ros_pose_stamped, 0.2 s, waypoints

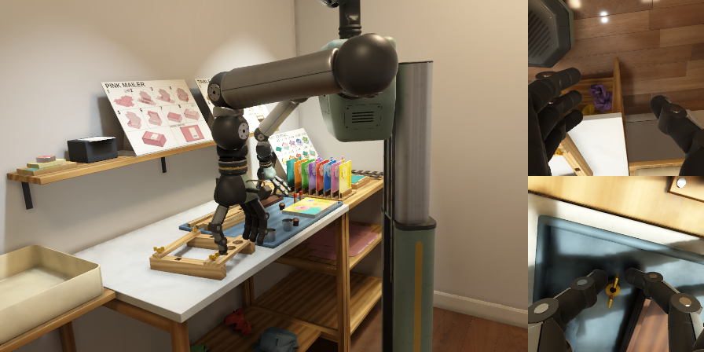R 327 -747 25, -4 -16 -99, -96 26 0, 15, tips 0 -17 145, 23 102 129, 0 16 146, -23 101 131. L 375 433 237, 0 0 -100, 70 71 0, 66, tips 0 43 145, 23 -41 147, 0 -41 147, -23 -41 147. Base. Camera 291 1284 560, 3 -98 -21, -100 -1 -6
right_pose: {position: {x: 0.3273, y: -0.7473, z: 0.0247}, orientation: {x: 0.605, y: -0.792, z: 0.053, w: 0.066}}
right_gripper: {position: 0.0154}
right_thumb: {thumb_x: 0.0000, thumb_y: -0.0173, thumb_z: 0.1445}
right_index: {index_x: 0.0230, index_y: 0.1021, index_z: 0.1290}
right_middle: {middle_x: 0.0000, middle_y: 0.0158, middle_z: 0.1465}
right_ring: {ring_x: -0.0230, ring_y: 0.1008, ring_z: 0.1308}
left_pose: {position: {x: 0.3751, y: 0.4326, z: 0.2371}, orientation: {x: 0.380, y: 0.925, z: 0.000, w: 0.000}}
left_gripper: {position: 0.0657}
left_thumb: {thumb_x: 0.0000, thumb_y: 0.0426, thumb_z: 0.1447}
left_index: {index_x: 0.0230, index_y: -0.0408, index_z: 0.1466}
left_middle: {middle_x: 0.0000, middle_y: -0.0408, middle_z: 0.1466}
left_ring: {ring_x: -0.0230, ring_y: -0.0407, ring_z: 0.1468}
base: {forward: 0.0000, left: 0.0000, turn_left: 0.000}

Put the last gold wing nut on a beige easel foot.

right_pose: {position: {x: 0.3278, y: -0.7473, z: 0.0251}, orientation: {x: 0.607, y: -0.790, z: 0.054, w: 0.067}}
right_gripper: {position: 0.0073}
right_thumb: {thumb_x: 0.0000, thumb_y: -0.0133, thumb_z: 0.1445}
right_index: {index_x: 0.0230, index_y: 0.1009, index_z: 0.1305}
right_middle: {middle_x: 0.0000, middle_y: 0.0108, middle_z: 0.1464}
right_ring: {ring_x: -0.0230, ring_y: 0.1033, ring_z: 0.1284}
left_pose: {position: {x: 0.3752, y: 0.4325, z: 0.2371}, orientation: {x: 0.378, y: 0.926, z: -0.004, w: 0.003}}
left_gripper: {position: 0.0659}
left_thumb: {thumb_x: 0.0000, thumb_y: 0.0430, thumb_z: 0.1447}
left_index: {index_x: 0.0230, index_y: -0.0411, index_z: 0.1466}
left_middle: {middle_x: 0.0000, middle_y: -0.0411, middle_z: 0.1467}
left_ring: {ring_x: -0.0230, ring_y: -0.0410, ring_z: 0.1468}
base: {forward: 0.0000, left: 0.0004, turn_left: -0.001}
